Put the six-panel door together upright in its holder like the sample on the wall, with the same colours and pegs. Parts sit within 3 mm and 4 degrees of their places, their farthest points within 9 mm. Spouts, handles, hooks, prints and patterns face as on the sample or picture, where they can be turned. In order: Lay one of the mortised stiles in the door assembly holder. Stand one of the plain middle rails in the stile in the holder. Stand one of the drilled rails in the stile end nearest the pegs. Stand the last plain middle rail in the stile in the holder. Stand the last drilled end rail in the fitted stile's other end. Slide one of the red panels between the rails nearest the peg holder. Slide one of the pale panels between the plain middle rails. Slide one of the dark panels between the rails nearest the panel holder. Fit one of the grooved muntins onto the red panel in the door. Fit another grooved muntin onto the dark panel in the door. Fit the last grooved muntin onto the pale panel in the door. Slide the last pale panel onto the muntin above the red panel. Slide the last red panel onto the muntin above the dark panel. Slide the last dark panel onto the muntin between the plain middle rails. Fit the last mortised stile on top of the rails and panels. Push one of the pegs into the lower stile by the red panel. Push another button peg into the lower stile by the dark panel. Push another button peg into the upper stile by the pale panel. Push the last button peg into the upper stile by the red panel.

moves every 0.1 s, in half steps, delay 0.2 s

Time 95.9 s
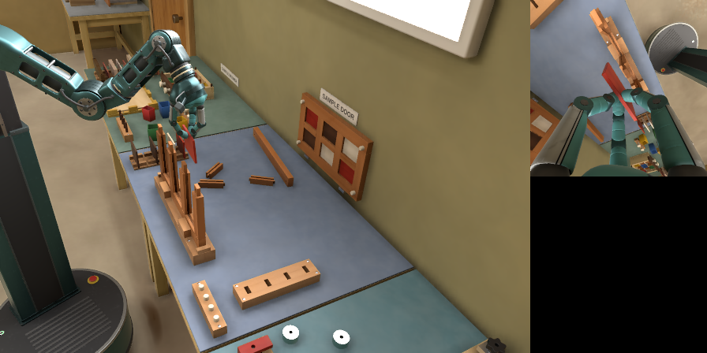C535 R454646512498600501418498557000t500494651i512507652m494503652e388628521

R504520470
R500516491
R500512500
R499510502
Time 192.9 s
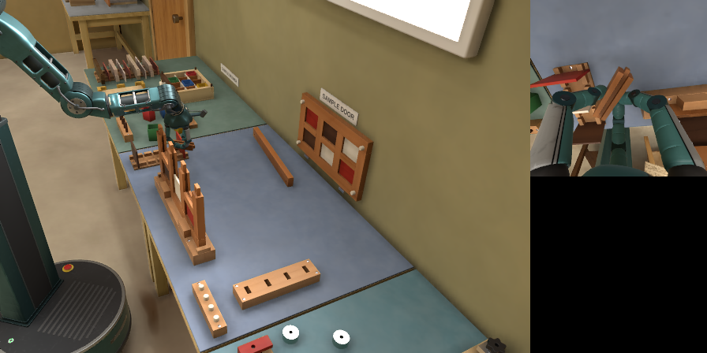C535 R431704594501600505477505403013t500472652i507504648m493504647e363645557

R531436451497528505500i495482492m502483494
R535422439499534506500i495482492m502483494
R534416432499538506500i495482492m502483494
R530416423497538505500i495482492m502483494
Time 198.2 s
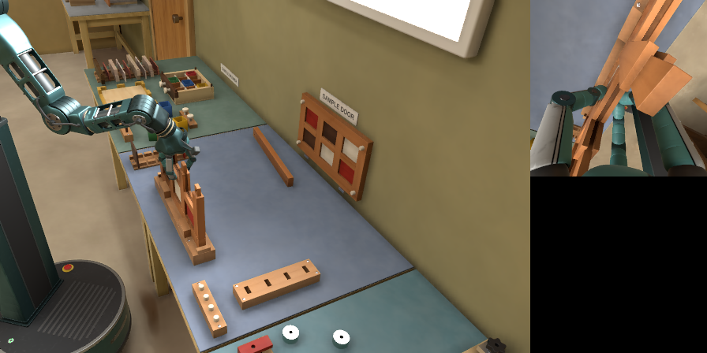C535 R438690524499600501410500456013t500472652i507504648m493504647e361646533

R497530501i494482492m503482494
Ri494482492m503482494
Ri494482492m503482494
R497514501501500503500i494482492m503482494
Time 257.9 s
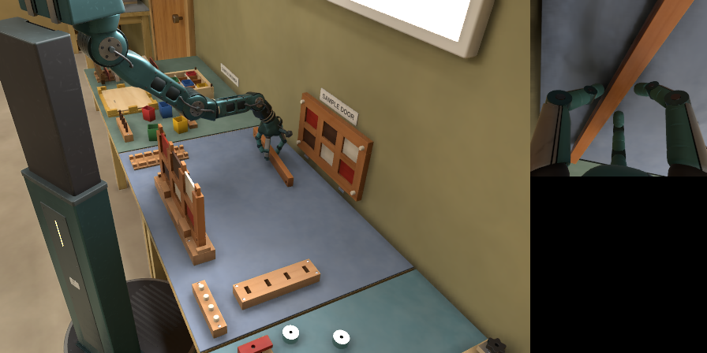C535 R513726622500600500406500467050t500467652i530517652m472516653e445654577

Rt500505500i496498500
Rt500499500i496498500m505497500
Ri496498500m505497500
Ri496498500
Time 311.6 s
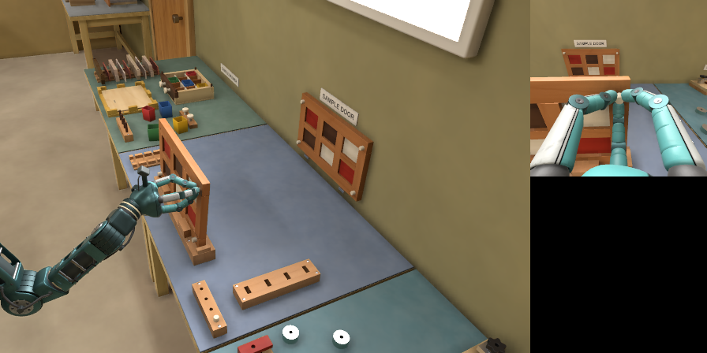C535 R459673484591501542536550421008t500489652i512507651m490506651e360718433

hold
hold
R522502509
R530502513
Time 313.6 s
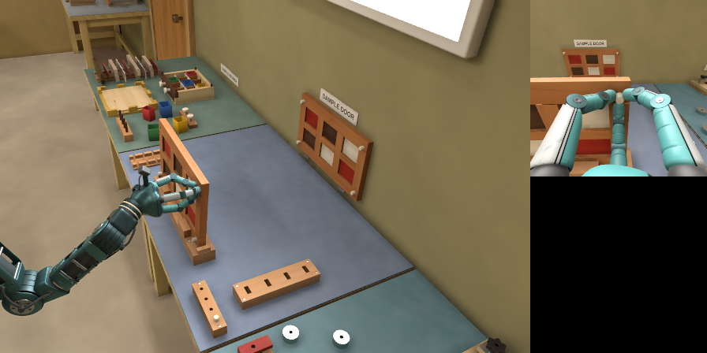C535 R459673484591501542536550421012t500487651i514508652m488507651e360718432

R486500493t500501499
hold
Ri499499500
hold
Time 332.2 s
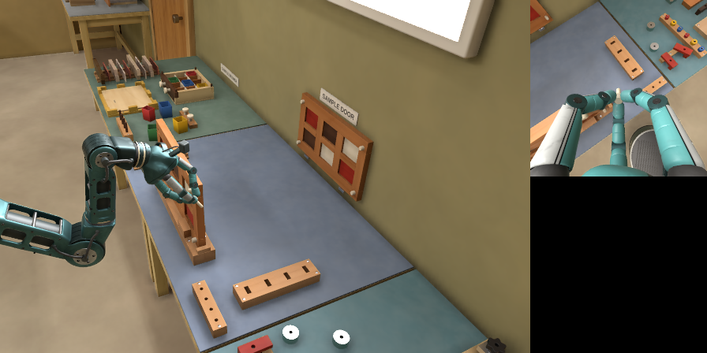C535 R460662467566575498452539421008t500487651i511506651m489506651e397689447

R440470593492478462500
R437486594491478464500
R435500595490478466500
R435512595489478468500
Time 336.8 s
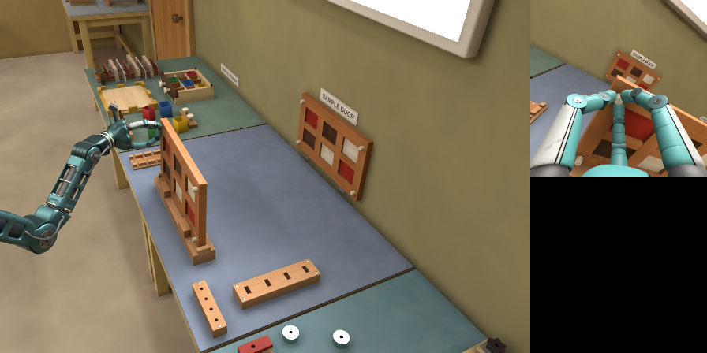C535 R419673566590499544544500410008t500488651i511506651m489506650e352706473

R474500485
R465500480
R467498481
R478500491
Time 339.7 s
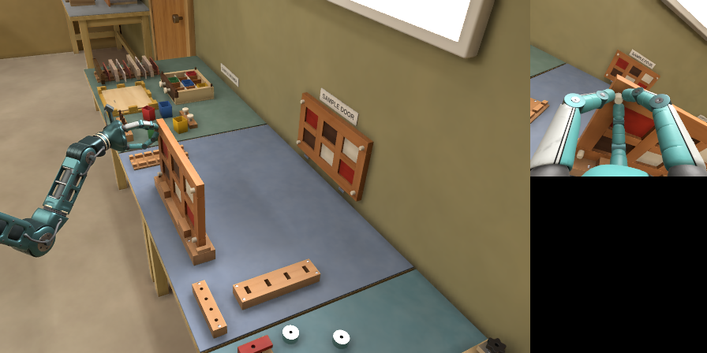C535 R416673564590499544544500410014t500484651i513507652m487508651e350708471

Rt500483501i516509501m481511501
Rm482510501
Rm486508500
Rm490506500
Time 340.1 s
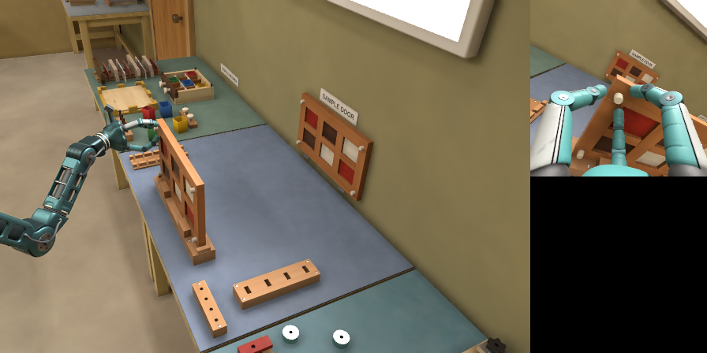C535 R416673564590499544544500410045t500469652i526515652m473515652e350708471

R496500498
R489500495m498501501
R477500488m504498501
R466500483m507496501
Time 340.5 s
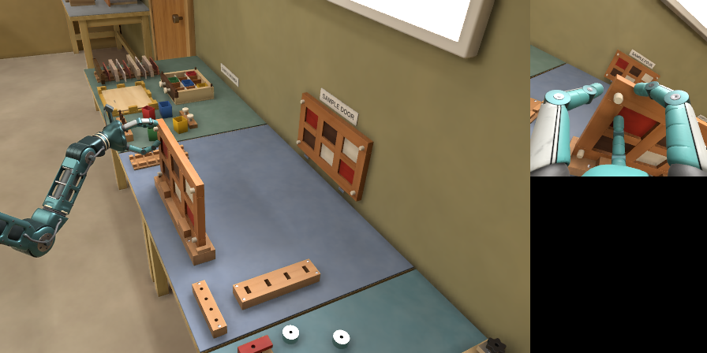C535 R415673564590499544544500410059t500465652i530518652m462522652e350708471

R452490476m507496500
R439478470
R437466469500502500500
R445460472
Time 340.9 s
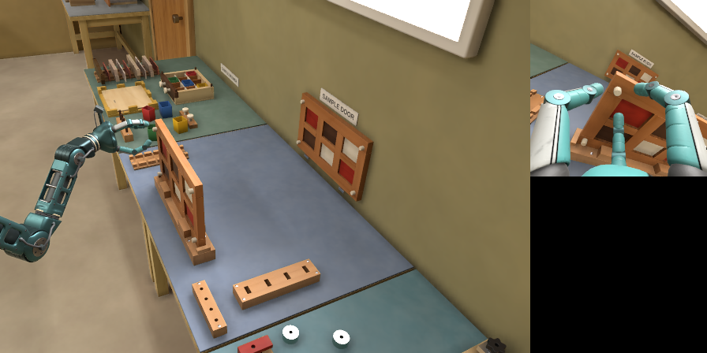C535 R407672560590499544544500410055t500465652i530518652m468519652e347710468

R461462480
R475470487
R487482491
hold
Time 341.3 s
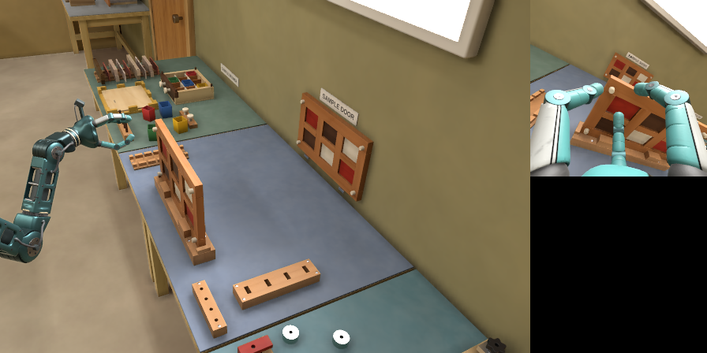C535 R397664555590499543543500410054t500465652i530518652m469518652e342711468

hold
hold
hold
hold
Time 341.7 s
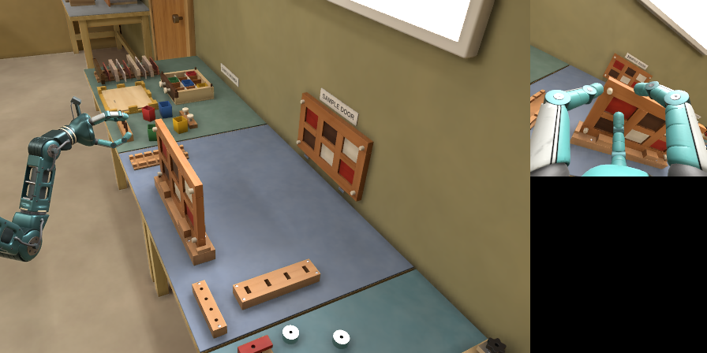C535 R396663554590499543543500410054t500465652i530518652m469518652e341711469

hold
hold
hold
hold
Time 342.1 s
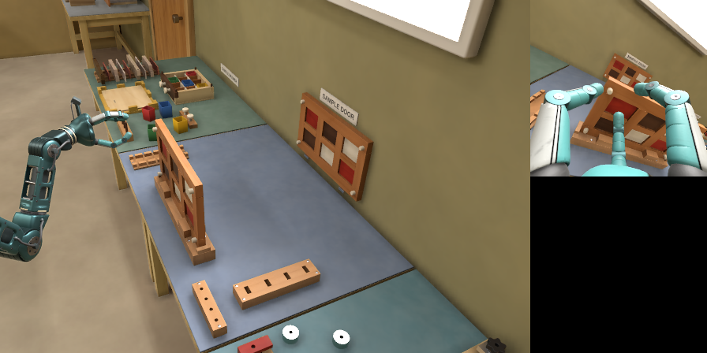C535 R396663554590499543543500410054t500465652i530518652m469518652e341711469

hold
hold
hold
hold
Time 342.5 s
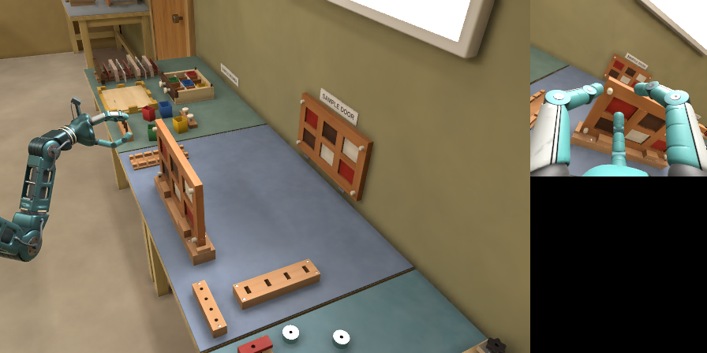C535 R396663554590499543543500410054t500465652i530518652m469518652e341711469

done
